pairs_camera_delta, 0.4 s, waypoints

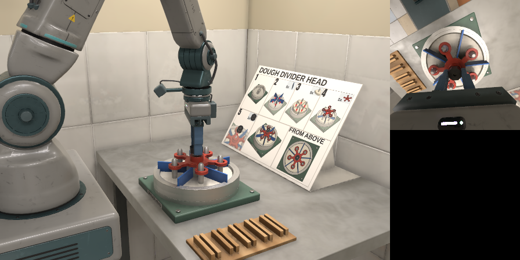R 4 43 927, 0 96 29, -15 -29 94, 30. Base. Camera 1257, 0 -96 -30

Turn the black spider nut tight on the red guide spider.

position x=+0 y=+0 z=+1 rotation rx=+0.1 ry=+45.9 rz=+14.3 grip=-29 | base forward=+1 left=+0 turn_left=+0.0
